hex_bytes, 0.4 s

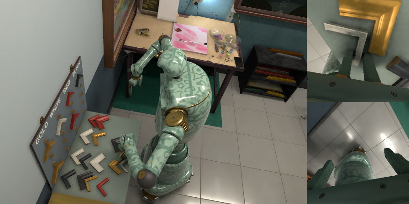R 27 1397 1377, 0 100 -1, 56 0 83, 110. L 3 1375 748, 0 100 1, -69 0 73, 23. Base. Camera 1389, 9 74 67, 99 -12 0

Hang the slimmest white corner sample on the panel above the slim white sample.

8008008008008008000008017FE80C800800800FF8800800800
